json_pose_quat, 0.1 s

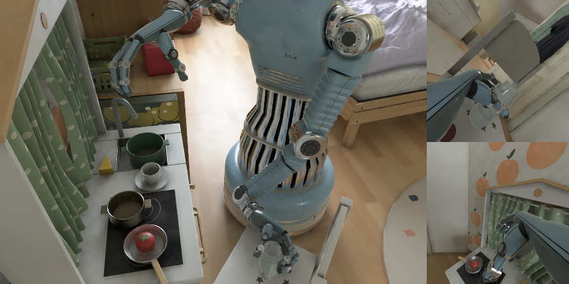R 567 -95 615, 22 46 -86, 95 -31 8, 108, tips 16 23 126, 25 155 127, 7 155 127, -11 156 122, -28 156 103. L 505 197 124, 100 9 -2, 9 -99 -6, 51, tips 21 -58 130, 30 -126 130, 8 -125 128, -13 -124 125, -30 -145 105. Camera 984 345 961, -62 -44 -65, -58 82 0
{"right": {"position": [0.567, -0.095, 0.615], "rotation": [0.123, -0.773, -0.576, -0.236], "gripper": 0.108, "thumb": [0.016, 0.023, 0.126], "index": [0.025, 0.155, 0.127], "middle": [0.007, 0.155, 0.127], "ring": [-0.011, 0.156, 0.122], "little": [-0.028, 0.156, 0.103]}, "left": {"position": [0.505, 0.197, 0.124], "rotation": [0.051, -0.713, -0.012, -0.699], "gripper": 0.051, "thumb": [0.021, -0.058, 0.130], "index": [0.030, -0.126, 0.130], "middle": [0.008, -0.125, 0.128], "ring": [-0.013, -0.124, 0.125], "little": [-0.030, -0.145, 0.105]}}

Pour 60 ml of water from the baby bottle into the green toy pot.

{"left": {"position": [0.505, 0.195, 0.153], "rotation": [0.049, -0.718, -0.008, -0.695], "gripper": 0.035, "thumb": [0.021, -0.071, 0.129], "index": [0.030, -0.119, 0.130], "middle": [0.008, -0.119, 0.127], "ring": [-0.012, -0.118, 0.125]}}
